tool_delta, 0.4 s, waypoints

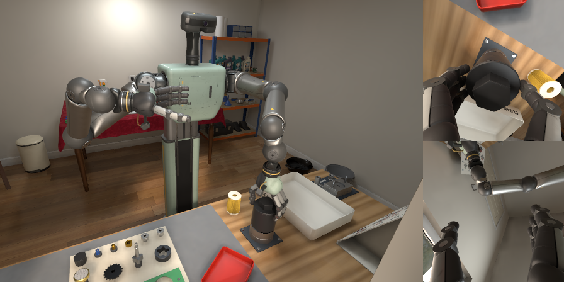R -73 197 675, 99 7 15, -13 -20 97, 126, tips 0 -75 145, 23 74 147, 0 74 147, -23 74 147. L 225 568 673, 1 100 -1, -77 1 64, 92, tips 0 55 145, 23 -50 147, 0 -54 146, -23 -48 147. Base. Camera 710, 2 42 91, 100 -5 0

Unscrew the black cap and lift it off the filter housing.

R500500500500500500500 L499500501500500593509t500505500i500492500m500495500r500492500 B500500500
